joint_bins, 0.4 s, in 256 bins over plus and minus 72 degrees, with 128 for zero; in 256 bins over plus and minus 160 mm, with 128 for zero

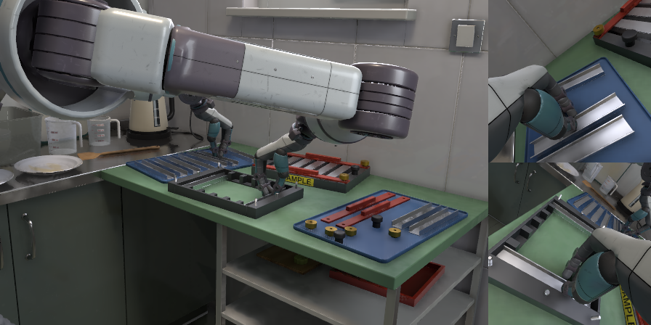R joints 105 42 -94 94 109 -53 -55, 689 -65 27, 0 -1 -100, -11 99 -1, 6, tips 21 45 153, 31 71 154, 6 71 154. L joints 102 53 -89 88 56 -53 47, 848 325 26, -7 0 -100, -100 0 7, 0, tips 22 -49 152, 29 -67 154, 6 -67 154. Torso joints 435. Base. Camera -315 -945 477, 69 67 -27, 71 -71 2

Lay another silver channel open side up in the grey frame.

131 129 127 130 129 127 129 15 128 128 128 128 128 128 128 128 128 130 129 129 130 130 125 127 0 128 128 128 128 128 128 128 128 128 128 128 128 128
